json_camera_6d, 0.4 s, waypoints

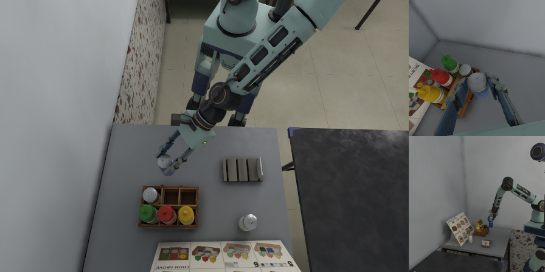R -119 76 713, -62 63 48, -53 -78 34, 47. Base. Camera 872, 3 -42 -91
{"arm": {"position": [-0.119, 0.076, 0.713], "rotation": [-0.584, 0.040, -0.811, -0.526, -0.779, 0.340], "gripper": 0.047}, "base": [0.000, 0.000, 0.000]}

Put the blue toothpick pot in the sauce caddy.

{"arm": {"position": [-0.107, 0.141, 0.677], "rotation": [-0.498, 0.142, -0.856, -0.690, -0.662, 0.292], "gripper": 0.041}, "base": [0.000, 0.000, 0.000]}
